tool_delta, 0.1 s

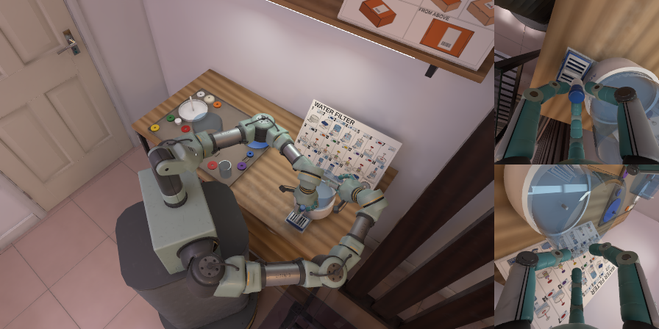R 339 1086 689, -28 64 72, -24 -77 60, 37, tips 0 -18 141, 26 15 147, -27 15 147. L 205 1152 618, 0 100 0, -31 0 95, 28, tips 0 23 146, 18 -11 146, -19 -11 146. Base. Camera 1268, -1 81 59, 100 2 0

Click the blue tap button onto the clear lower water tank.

R501503495500500501515t500474508i500500500m501499500 L500500485500500500499t500498500i499500500m500500500 B500500500
